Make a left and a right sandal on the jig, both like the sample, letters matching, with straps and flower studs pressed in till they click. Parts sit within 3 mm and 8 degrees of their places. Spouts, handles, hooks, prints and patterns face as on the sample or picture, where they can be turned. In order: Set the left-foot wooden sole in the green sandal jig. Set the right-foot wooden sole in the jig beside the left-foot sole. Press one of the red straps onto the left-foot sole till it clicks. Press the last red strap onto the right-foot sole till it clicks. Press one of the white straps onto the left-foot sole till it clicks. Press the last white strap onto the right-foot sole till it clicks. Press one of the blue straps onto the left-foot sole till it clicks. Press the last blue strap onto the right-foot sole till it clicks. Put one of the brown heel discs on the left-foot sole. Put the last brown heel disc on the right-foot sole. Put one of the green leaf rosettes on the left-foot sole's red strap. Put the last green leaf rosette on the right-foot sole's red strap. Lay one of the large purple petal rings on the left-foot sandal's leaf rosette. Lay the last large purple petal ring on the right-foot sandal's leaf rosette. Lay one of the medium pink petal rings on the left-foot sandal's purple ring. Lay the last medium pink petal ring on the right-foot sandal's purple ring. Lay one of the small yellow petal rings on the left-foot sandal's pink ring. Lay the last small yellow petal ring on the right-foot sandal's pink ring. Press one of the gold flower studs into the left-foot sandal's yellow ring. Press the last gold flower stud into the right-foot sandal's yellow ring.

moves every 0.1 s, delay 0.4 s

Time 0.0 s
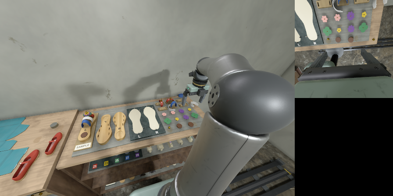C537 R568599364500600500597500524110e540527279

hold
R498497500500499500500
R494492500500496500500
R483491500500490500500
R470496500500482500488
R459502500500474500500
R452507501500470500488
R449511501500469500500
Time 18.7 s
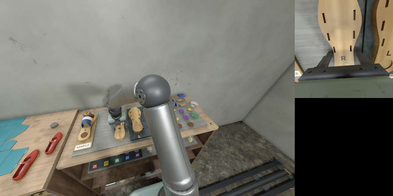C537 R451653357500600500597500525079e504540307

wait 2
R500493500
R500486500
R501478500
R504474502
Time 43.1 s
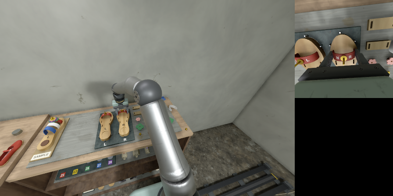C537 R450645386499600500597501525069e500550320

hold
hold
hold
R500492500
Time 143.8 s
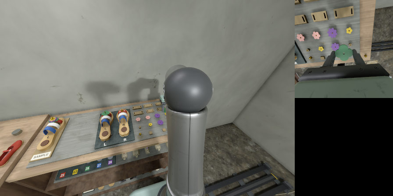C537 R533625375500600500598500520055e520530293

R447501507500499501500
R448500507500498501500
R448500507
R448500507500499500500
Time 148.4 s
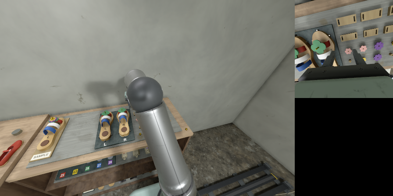C537 R478627386499600500599500514058e499540303

R548515500500507500500
R537521500500505499500
R526525500500503499500
R514523500500502500500
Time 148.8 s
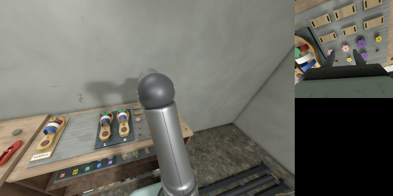C537 R502631386500600500600500502058e506537303

R506518500
R501510500
hold
hold
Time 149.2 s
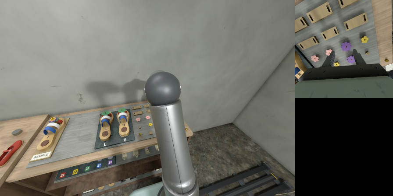C537 R519639386500600500600500495058e510538307

hold
hold
R499505500
R499510500
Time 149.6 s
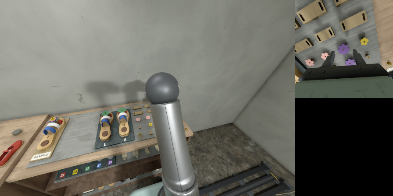C537 R520644386500600500600500494058e510539309

R500512500
R500512500
R500511500
R500508500
R500504500
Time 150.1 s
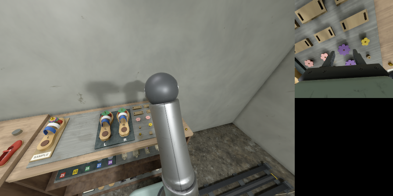C537 R520647386500600500600500494058e510540310

hold
hold
R500500500500500500468
hold
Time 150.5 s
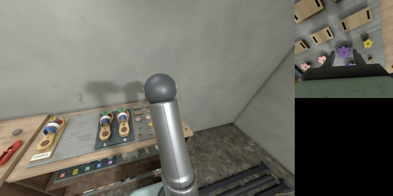C537 R520651386500600500600500494058e509542312

hold
hold
hold
hold
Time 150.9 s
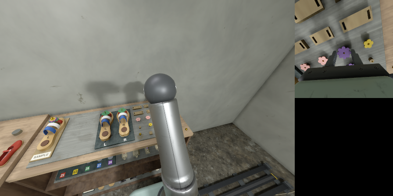C537 R520651386500600500600500494043e509542312

R500492500
R500482500
R500469500
R499459500e501490483
R493455499
R483459499499498500500
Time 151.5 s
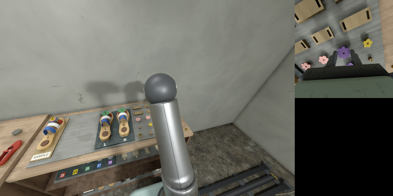C537 R520649386500600500600500494043e510541311

R470469498499497500500
R457480497500496500500
R449490496500495500500
R446497495500495500500
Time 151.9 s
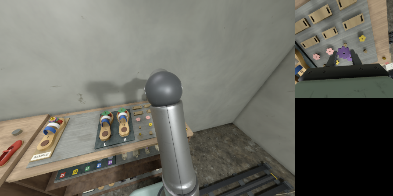C537 R518631386500600500600500494043e510537304

R445501496500495500500
R445500496500495500500
R446500496500495500500
R446500495500495500500
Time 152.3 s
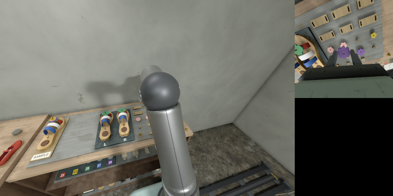C537 R499624384500600500600500501043e507535300

R446500496500495501500
R445501496500495501500
R445501496500495500500e475514503
R445500495500495500500e473516503
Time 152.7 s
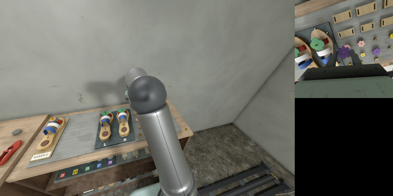C537 R474624382501600500600499508043e500538300

R446500495500495501500
R447501496500495501500
R449505497500495500500
R454509496500496500500
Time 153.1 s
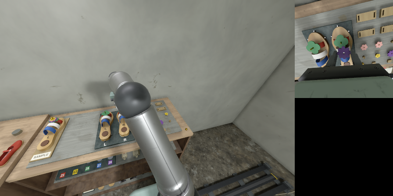C537 R450624380501600500599499516043e490543301

R470512497
R484513499500499501500
R494508500
hold
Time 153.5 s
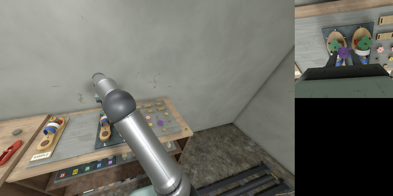C537 R427625379501600499597499523043e479552305

R501500500
hold
hold
hold
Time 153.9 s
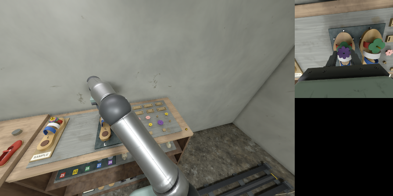C537 R421629378500600499597500525043e474557306

R500503500
R500506500501500500500
R500509500
R500510500
R500511500
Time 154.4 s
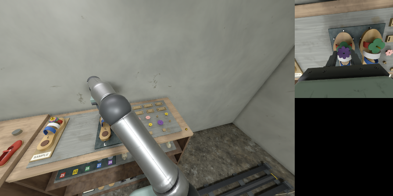C537 R421629378500600499597500525043e474557306

R500510500
R500506500
hold
hold
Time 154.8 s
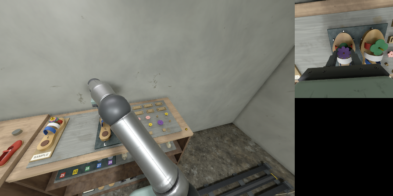C537 R421634378500600500597500525043e474557306

hold
R500500500500500500510
hold
hold
hold
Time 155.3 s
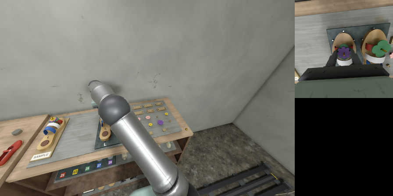C537 R421636378500600500597500525043e473558306

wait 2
R501492500
R504484500
R514478499
R525478498500501500503
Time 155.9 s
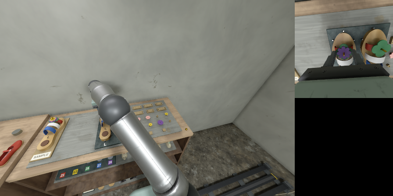C537 R421636378500600500597500525053e473558306

R539484497
R548492496500502500500
R552498495500502500500
R553502495499502499500
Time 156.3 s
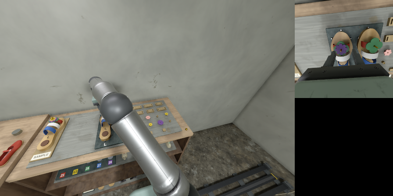C537 R425629378500600500597500524053e476555305

R553504495499502499500e522483488
R553504495500502500503
R553504495500503500500
R554504496
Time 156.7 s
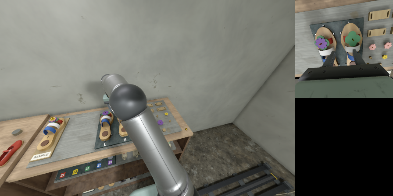C537 R446626376500600500598500522056e487544300

R553504496500502499500
R553503495500502500500
R552504495500502500500
R553504495500502499500
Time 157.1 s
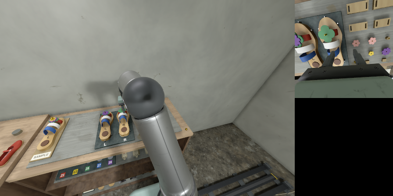C537 R470628374500600500598500518059e498537295

R553504495500502499500
R553505496500502500500
R551510496500503500500
R546515496
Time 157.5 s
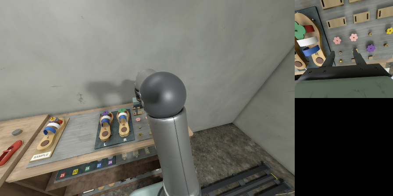C537 R493629372500600500599500515059e508532292

R535521496
R523525498500501500500
R511523499
R505518500
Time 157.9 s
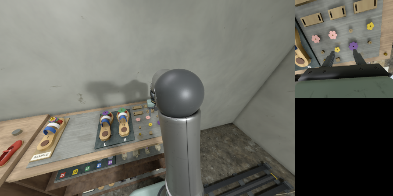C537 R516633370500600500599500512059e515530290

R501510500500500499500
hold
hold
hold
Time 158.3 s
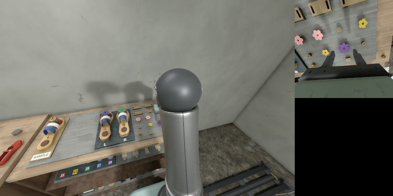C537 R525643369499600500599500511059e516531295

hold
R500504500e495502503
R500509500
R499513500
R500513499
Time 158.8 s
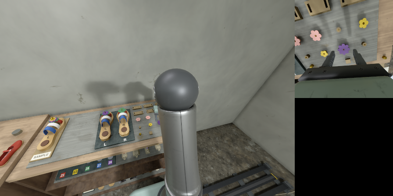C537 R525644369500600500599500511059e516532296

R500511500
R500508500
R500504500
hold
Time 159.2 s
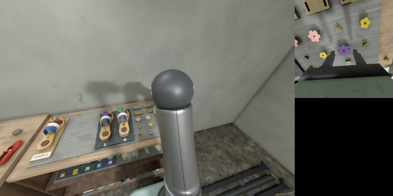C537 R525648369500600500599500511059e514533298

hold
R500500500500500500467
hold
hold
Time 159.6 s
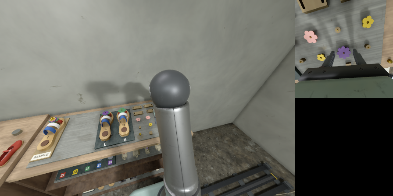C537 R525651369500600500599500511059e513534300

hold
hold
hold
R500492500
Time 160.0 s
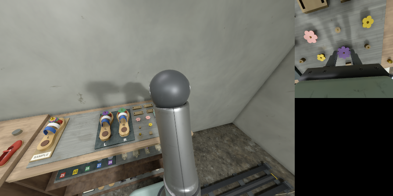C537 R525651369500600500599500511043e513534300

R500482500
R500468500
R498458501
R493456501
R484460503499499500500
R469470507499498500500
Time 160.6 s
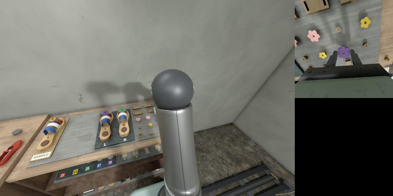C537 R525646369500600500599500511043e514533298

R456480511500498500500
R449491512500497500500
R447498512500497500500
R447500513500497500500
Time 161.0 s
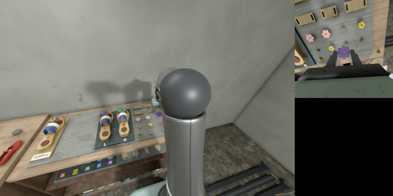C537 R519628370500600500599500511043e517529289

R446500513500496501500
R446500512500496501500e474513513
R446501512501497500500
R446501513501497500500
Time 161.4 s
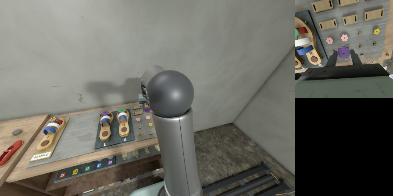C537 R497624375501600500599499516043e511531291

R447501513500497500500
R450505512500497501500
R455509510500497501500
R470512507
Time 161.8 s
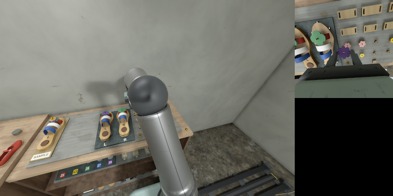C537 R473624381501600500598499521043e500537297

R485513504
R495508501
hold
R500500500
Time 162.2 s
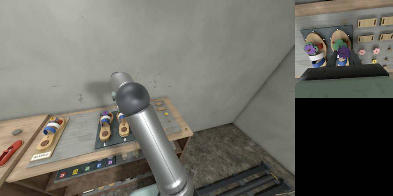C537 R453626385500600500597500525043e489545305

hold
hold
hold
R501503500
R501506500
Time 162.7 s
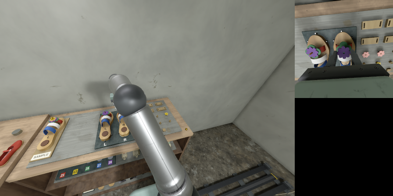C537 R450629386500600500597500525043e487548307

R500509500501499500500
R500510501
R500510500500500500500
R500510500
R500506500
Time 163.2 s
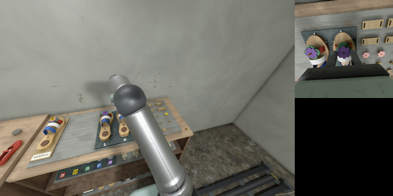C537 R451631386500600500597500525043e487548307

hold
hold
hold
R500500500500500500510
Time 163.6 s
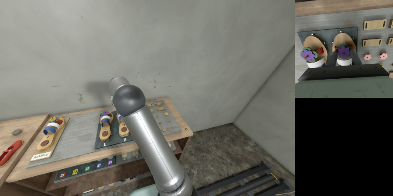C537 R450635386500600500597500526043e486549307

hold
hold
hold
hold
hold
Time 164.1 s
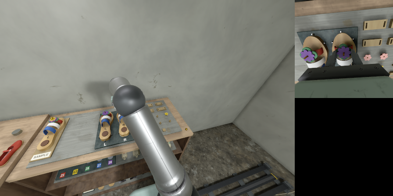C537 R451635386500600500597500526053e486549307

R501492500
R504484499500498500500
R513481496500495500500
R523483493500491500500
R533492489500486500500
R541503487500483500500
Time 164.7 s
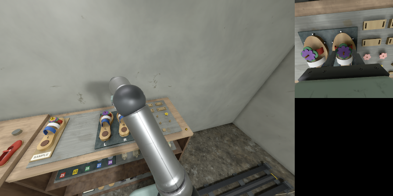C537 R451633386500600500597500526053e486548307

R544513486499482500500
R542520486499482500497
R535525489500485499500
R526527492500489499500e505499500
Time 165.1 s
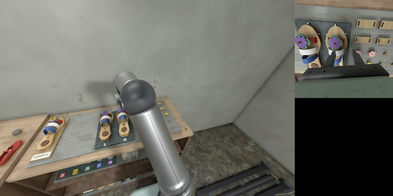C537 R462628382500600501591500542053e493542303

R514524496500494500500e499502504
R506519498
R502511500500499500500
hold
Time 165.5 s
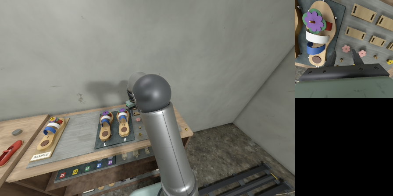C537 R479637377500600500578500563050e502537300

hold
hold
hold
R500504500
